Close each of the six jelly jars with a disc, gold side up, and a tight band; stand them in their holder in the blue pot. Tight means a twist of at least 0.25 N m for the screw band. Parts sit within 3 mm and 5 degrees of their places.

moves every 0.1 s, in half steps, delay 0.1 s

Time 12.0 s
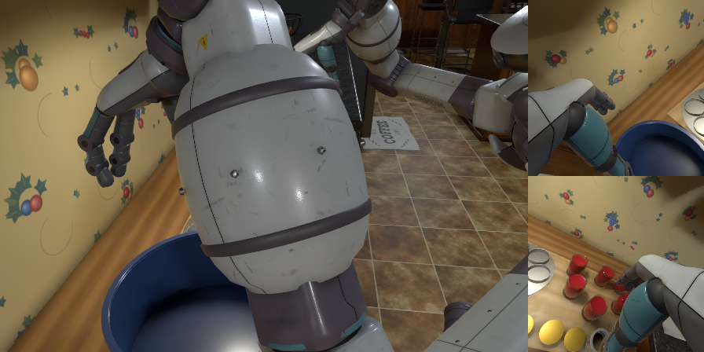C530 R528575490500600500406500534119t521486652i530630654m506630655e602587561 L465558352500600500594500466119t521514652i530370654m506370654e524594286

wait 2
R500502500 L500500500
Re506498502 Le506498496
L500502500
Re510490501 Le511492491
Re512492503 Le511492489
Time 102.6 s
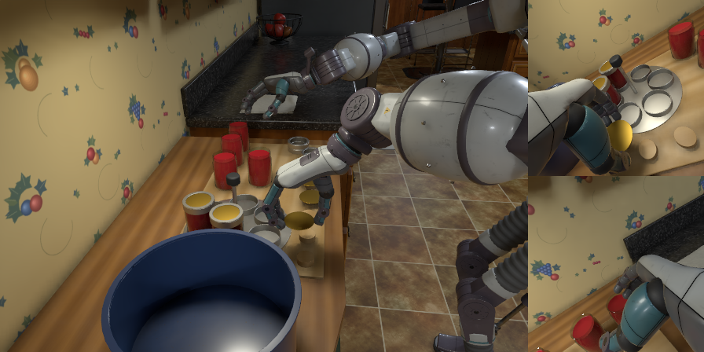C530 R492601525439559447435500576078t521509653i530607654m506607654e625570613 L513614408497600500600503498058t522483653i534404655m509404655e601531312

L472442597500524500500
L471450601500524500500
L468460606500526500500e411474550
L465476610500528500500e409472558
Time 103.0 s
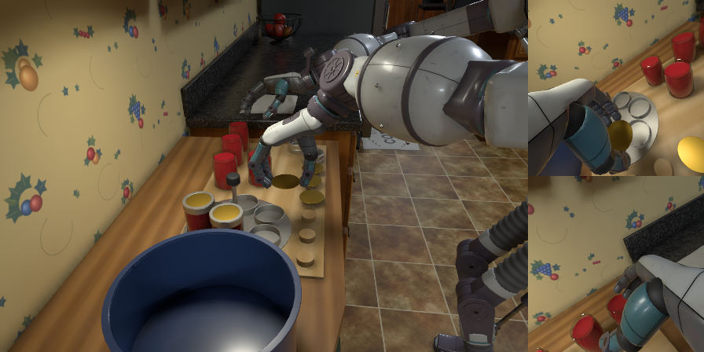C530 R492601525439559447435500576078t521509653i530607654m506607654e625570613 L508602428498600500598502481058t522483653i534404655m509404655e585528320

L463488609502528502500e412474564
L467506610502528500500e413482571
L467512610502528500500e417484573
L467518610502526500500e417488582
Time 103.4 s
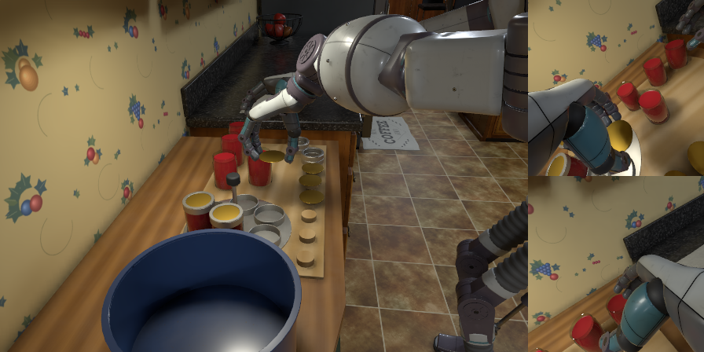C530 R492601525439559447435500576078t521509653i530607654m506607654e625570613 L501600451498600501592502462058t522483653i534404655m509404655e566523333

L466518604502526500500
L473518587502522502500
L479510563502516502500
L490508533
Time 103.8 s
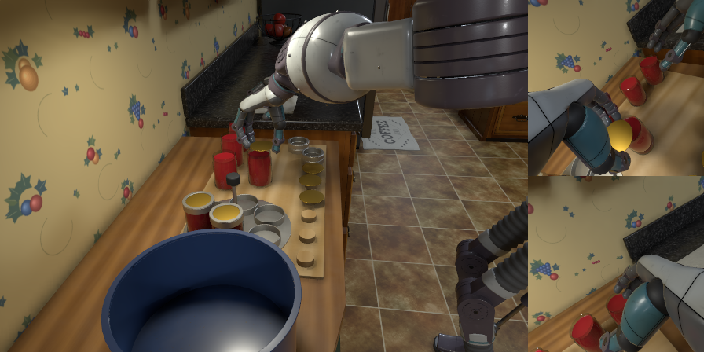C530 R491601525439559447435500576078t521509653i530607654m506607654e625570613 L495603472499600501584502446058t522483653i534404655m509404655e551521349

hold
L500500500502500500500
hold
hold
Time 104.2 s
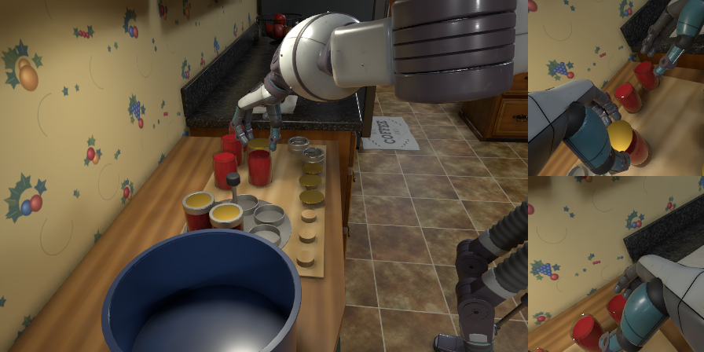C530 R492601525439559447434500576078t521509653i530607654m506607654e625570613 L494604476498600501582502443058t522483653i534404655m509404655e549521353

L500502500
hold
hold
L498502498
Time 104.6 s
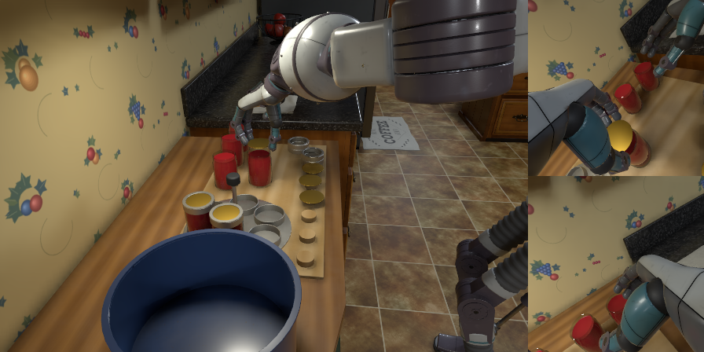C530 R492601525439559447435500576078t521509653i530607654m506607654e625570613 L494604477498600502582502443058t522483653i534404655m509404655e549521353

hold
hold
hold
L500510500
L498520498
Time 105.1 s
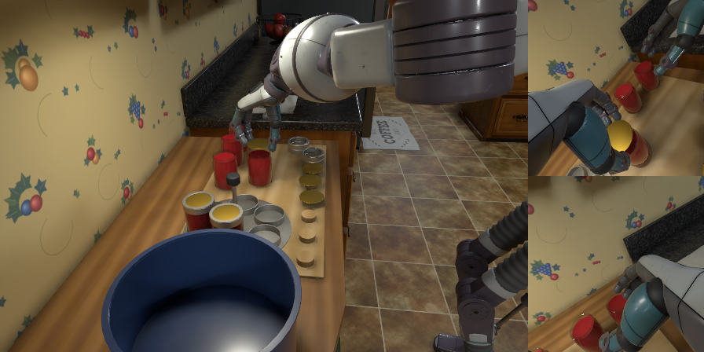C530 R492601525439559447434500576078t521509653i530607654m506607654e625570613 L493604476498600502582502443058t522483653i534404655m509404655e549521353

L498528498
L496526499
L498516500
hold
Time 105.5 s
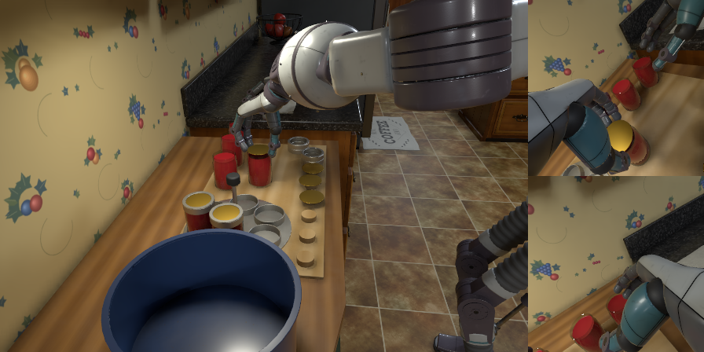C530 R492601525439559447435500576078t521509653i530607654m506607654e625570613 L493609476499600501582502443058t522483653i534404655m509404655e548523353

Lt500499500
hold
hold
L500500500500502500500
L500500500500506500500t500501500i500499500m500499500e499492504
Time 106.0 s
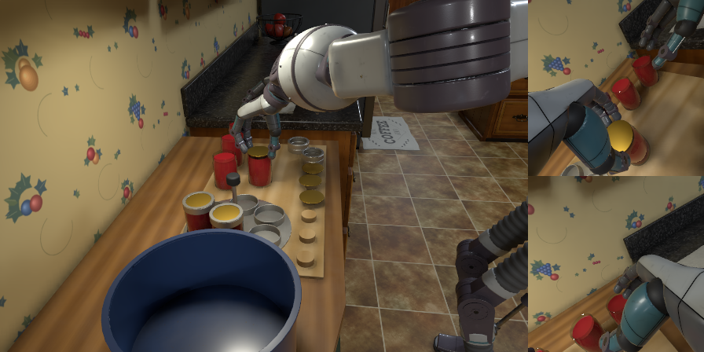C530 R492601525439559447434500576078t521509653i530607654m506607654e625570613 L493610476498600502582502443058t522483653i534404655m509404655e548524353

L500500500500506500500
L500498502500506500500t500502500i500498500m500498500
L500490500
L500476500t500504500i500495500m500495500
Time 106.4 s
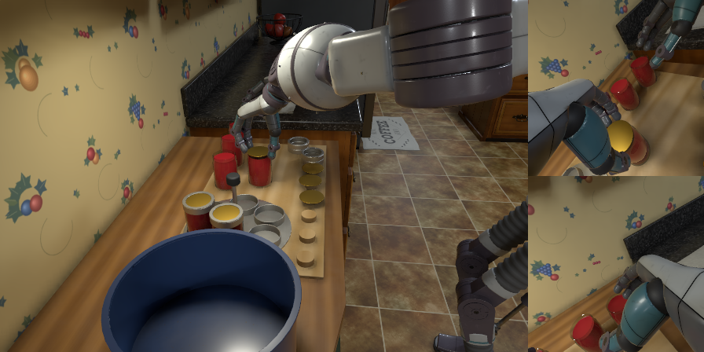C530 R492601525439559447435500576078t521509653i530607654m506607654e625570613 L493610476499600501580502440060t521484653i534403655m509403655e548523353

L500464500t500506500i500492500m500492500
L506464503t500506500i500492500m500492500
L523478518500494500500t500503500
L549496537500488500500e484496524
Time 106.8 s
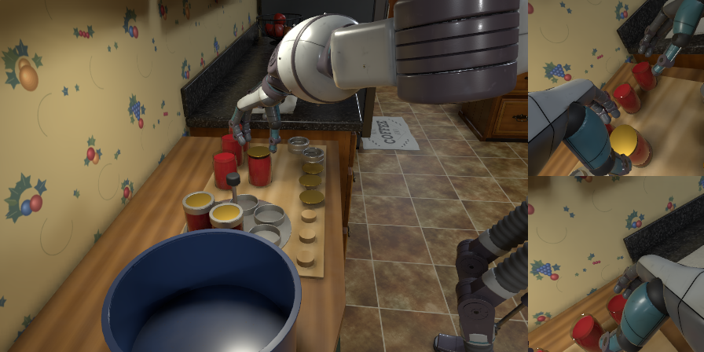C530 R492601525439559447434500576078t521509653i530607654m506607654e625570613 L493604476498600502580502440073t521489653i534395655m509396655e549521352

L574516557498484500500e468502545
L588528569498482500500e460510560
L593544572498480498500e453526575
L589546572498478498500e449524585
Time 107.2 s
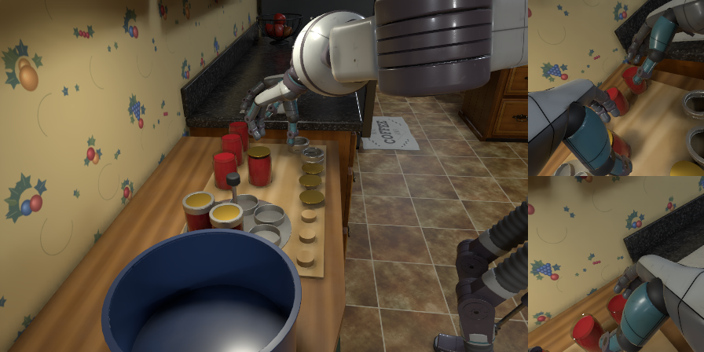C530 R492602525439559447434500576078t521509653i530607654m506607654e625570613 L507606486499600501585502448076t521490653i534393655m509394655e544522360

L590554568498480498500e450532595
L586552565498482500500e453536598
L572540557498484500500e463532587
L554532541498488498500e474526569
